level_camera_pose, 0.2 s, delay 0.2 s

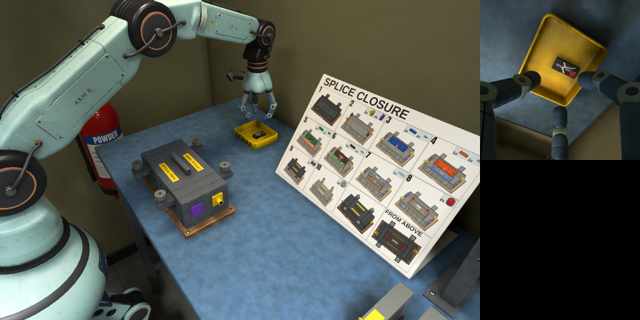R 42 489 896, 0 100 0, 82 0 58, 45, tips 0 -32 146, 26 15 147, -26 15 147. Base. Camera 581, -1 60 80, 100 2 0
R511622474500600500582500558045t500500500i500500500m500500500 B500500500

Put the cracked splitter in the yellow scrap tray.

R502604465500600500582500558070t500489500i511507500m488507500
